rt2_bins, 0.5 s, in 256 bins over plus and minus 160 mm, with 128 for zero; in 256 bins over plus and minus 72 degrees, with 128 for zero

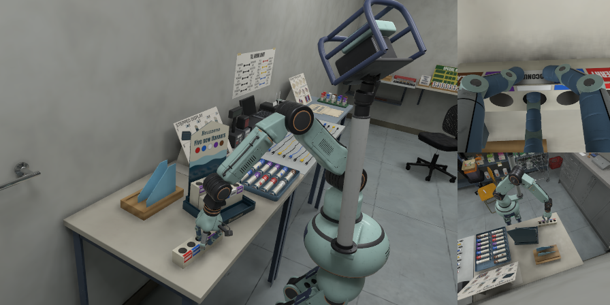R 351 419 48, 13 -3 -99, 65 75 7, 21, tips 0 -22 147, 20 9 147, -10 6 149. Base. Camera -112 1261 853, 40 -82 -41, -87 -48 11

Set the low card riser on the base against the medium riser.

0 125 114 178 127 124 118 244 128 128 128 128 128 128 128 128 128 128 128 128
